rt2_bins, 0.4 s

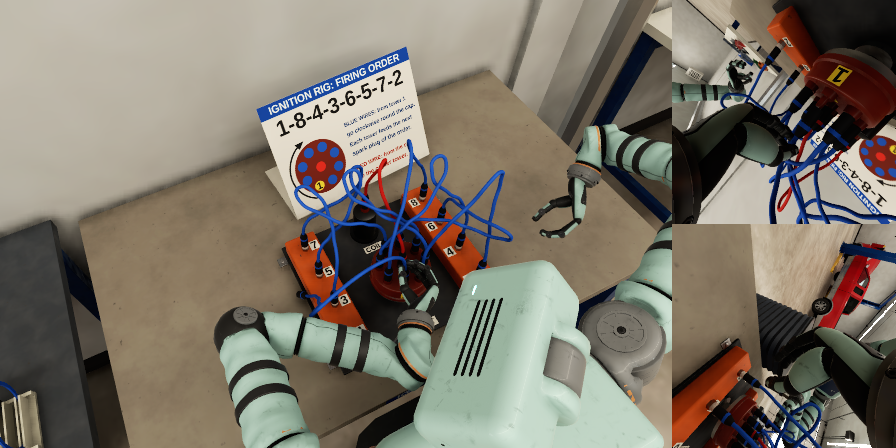R 362 -423 158, 21 81 -54, -98 14 -16, 23, tips 13 22 105, 20 57 105, 5 57 105. L 386 -97 193, 100 0 -2, 0 99 12, 3, tips 14 -33 104, 19 -50 105, 5 -47 104. Base. Camera 3 212 1052, 52 -22 -83, -43 -90 -3

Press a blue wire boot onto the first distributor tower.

0 128 128 128 128 128 128 184 128 128 128 128 128 128 128 128 128 128 123 122 144 128 128 255 128 128 128 128 128 128 128 128 128 128 128 128
